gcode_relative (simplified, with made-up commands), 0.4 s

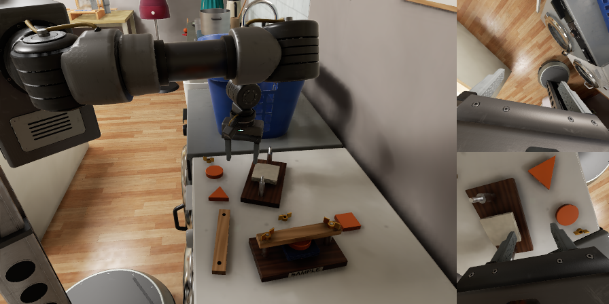R 482 -259 931, 0 0 -100, -56 83 0, 69. L 444 480 1266, 0 0 -100, 0 -100 0, 110. Base. Camera -47 -789 1450, 56 62 -55, 74 -67 -1

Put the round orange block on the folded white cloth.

T1 G91 G1 X-34.7 Y59.9 Z-9.8 A0.2 B0.1 C1.1 S69.2
